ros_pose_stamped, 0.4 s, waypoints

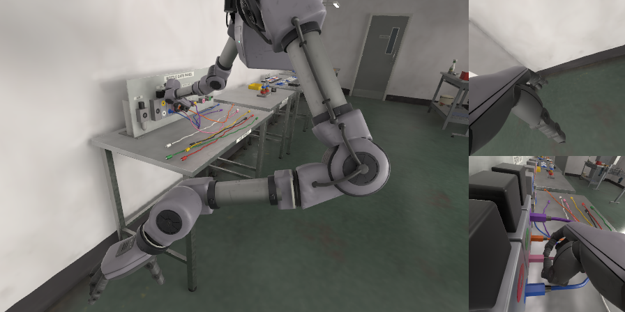R 364 -756 92, 32 -30 -90, -77 -63 -7, 0, tips 14 37 108, 21 54 112, 5 45 63, -12 43 56, -28 40 51. L 312 391 64, 0 0 -100, -100 0 0, 96, tips 15 12 123, 26 -105 124, 5 -106 125, -16 -106 122, -40 -102 103. Base. Camera 143 750 542, -8 -89 -45, -100 6 5
right_pose: {position: {x: 0.3644, y: -0.7559, z: 0.0921}, orientation: {x: 0.877, y: -0.425, z: 0.216, w: 0.065}}
right_gripper: {position: 0.0000}
right_thumb: {thumb_x: 0.0139, thumb_y: 0.0374, thumb_z: 0.1085}
right_index: {index_x: 0.0214, index_y: 0.0536, index_z: 0.1115}
right_middle: {middle_x: 0.0050, middle_y: 0.0448, middle_z: 0.0627}
right_ring: {ring_x: -0.0118, ring_y: 0.0434, ring_z: 0.0556}
right_little: {little_x: -0.0277, little_y: 0.0401, little_z: 0.0508}
left_pose: {position: {x: 0.3115, y: 0.3913, z: 0.0639}, orientation: {x: -0.707, y: 0.707, z: -0.001, w: 0.001}}
left_gripper: {position: 0.0960}
left_thumb: {thumb_x: 0.0150, thumb_y: 0.0120, thumb_z: 0.1231}
left_index: {index_x: 0.0259, index_y: -0.1054, index_z: 0.1244}
left_middle: {middle_x: 0.0050, middle_y: -0.1062, middle_z: 0.1253}
left_ring: {ring_x: -0.0161, ring_y: -0.1063, ring_z: 0.1217}
left_little: {little_x: -0.0397, little_y: -0.1020, little_z: 0.1032}
base: {forward: 0.0000, left: 0.0000, turn_left: 0.000}

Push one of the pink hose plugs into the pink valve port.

right_pose: {position: {x: 0.3567, y: -0.7514, z: 0.1021}, orientation: {x: 0.877, y: -0.425, z: 0.215, w: 0.065}}
right_gripper: {position: 0.0115}
right_thumb: {thumb_x: 0.0157, thumb_y: 0.0273, thumb_z: 0.1087}
right_index: {index_x: 0.0224, index_y: 0.0643, index_z: 0.1091}
right_middle: {middle_x: 0.0050, middle_y: 0.0433, middle_z: 0.0741}
right_ring: {ring_x: -0.0116, ring_y: 0.0411, ring_z: 0.0645}
right_little: {little_x: -0.0269, little_y: 0.0373, little_z: 0.0592}
left_pose: {position: {x: 0.3103, y: 0.3919, z: 0.0639}, orientation: {x: -0.707, y: 0.707, z: 0.000, w: 0.001}}
base: {forward: -0.0001, left: 0.0001, turn_left: 0.000}
